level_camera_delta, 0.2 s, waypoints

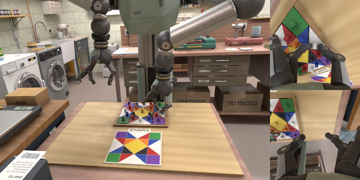R -166 272 834, -10 99 1, -99 -10 8, 54, tips 0 -36 145, 23 102 129, 0 36 147, -23 99 132. L 91 406 796, -7 99 8, 61 11 -78, 13, tips 0 16 144, 23 -95 136, 0 -15 147, -23 -92 138. Base. Camera 1243, -2 36 93, 100 6 0

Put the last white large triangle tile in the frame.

R500500500500500500505t500497500i500500500m500502500r500503496 L501494500501500499510t500507500i500500500m500497500r500501500 B500500500
